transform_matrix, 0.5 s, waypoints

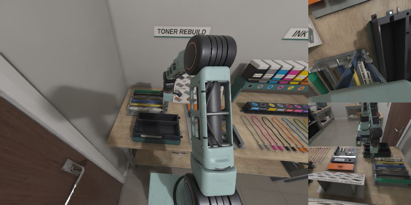R 541 94 963, -1 0 -100, -100 0 1, 16. Base. Camera 1 142 1560, 71 6 -70, 8 -100 0
matrix: 0.000 -1.000 -0.005 0.541 -1.000 0.000 -0.003 0.094 0.003 0.005 -1.000 0.963; gripper: 0.016
base: 0.000 0.000 0.000

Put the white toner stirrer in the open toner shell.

matrix: -0.001 -1.000 -0.005 0.541 -1.000 0.000 0.006 0.093 -0.006 0.005 -1.000 0.959; gripper: 0.000
